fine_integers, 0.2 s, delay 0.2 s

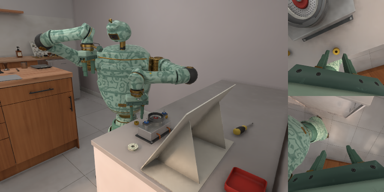R 386 -131 249, -1 0 -100, 99 -17 -1, 65. L 482 146 46, 0 0 -100, 30 -95 0, 42. Base. Camera 1313 250 447, -94 -8 -32, -9 100 2
38612,-13138,24888,-23946,-20268,122,6480,48240,14587,4594,31018,4830,-13,4166,0,0,0

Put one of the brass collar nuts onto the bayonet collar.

38628,-13145,24884,-23947,-20270,126,6480,48308,14578,2090,31013,4822,5,4166,-8,19,-2
